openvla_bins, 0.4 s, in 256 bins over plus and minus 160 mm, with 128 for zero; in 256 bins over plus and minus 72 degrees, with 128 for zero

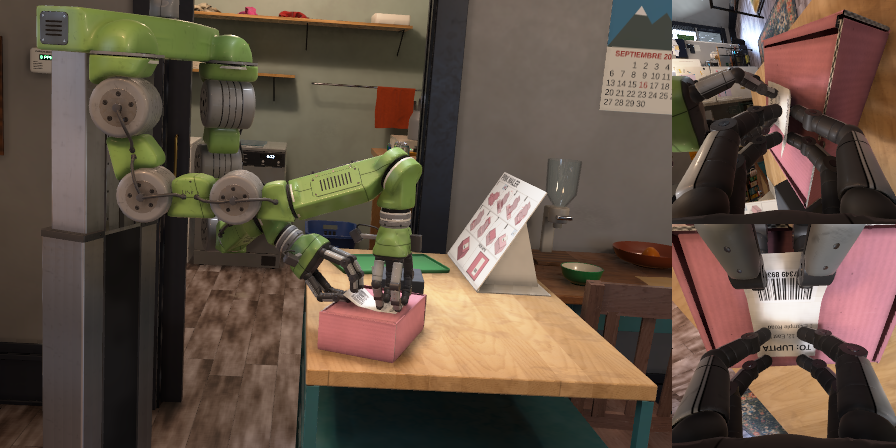R 110 149 1548, -2 98 19, 35 -17 92, 28, tips 18 -22 147, 18 23 147, -18 23 146, -18 -23 147. L 34 131 1574, 78 59 -20, -52 79 32, 8, tips 18 14 144, 18 -10 144, -18 -9 144, -18 10 144. Base. Camera 1364, 6 -98 -18

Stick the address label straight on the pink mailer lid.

128 128 128 128 128 128 69 128 128 128 128 128 128 128 128 128 128 128 128 128 128 128 128 128 128 30 128 133 131 128 117 133 128 114 132 128 140 132 128 128 128
